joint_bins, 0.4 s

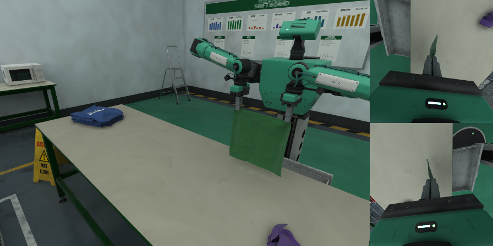R joints 119 34 -109 118 111 -77 -12, 474 -107 1126, -1 2 -100, -100 1 1, 3. L joints 94 41 -79 120 99 -99 -11, 472 140 1128, 0 -2 -100, 100 -1 0, 2. Torso joints 688. Base. Camera 1421 412 1459, -67 -64 -37, -69 72 0

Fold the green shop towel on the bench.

128 128 128 128 128 128 128 3 128 128 128 128 128 128 128 3 128 128 128 128
